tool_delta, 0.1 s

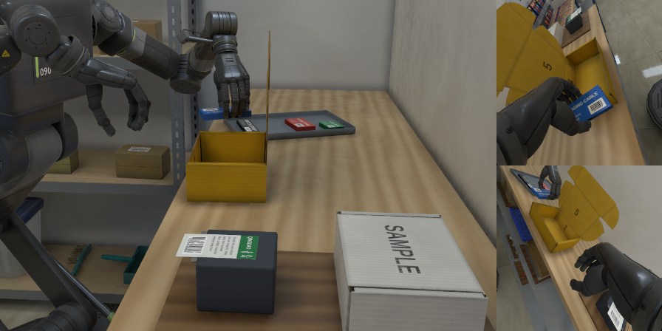R -225 279 1053, 14 99 9, 83 -17 53, 25, tips 15 27 125, 21 67 125, 4 67 125, -13 67 121, -27 69 109. L -54 350 1476, 0 100 1, -27 -1 96, 50, tips 16 -13 124, 21 -77 125, 4 -78 125, -13 -77 121, -27 -90 109. Base. Camera 1302, 0 32 95, 100 -1 0

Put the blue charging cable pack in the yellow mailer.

R500500500500500500501t500500499i500500500m500500500r500501500l500500500 L521426500501500513485t500488499i500507499m500503500r500502500l500500500 B500500500
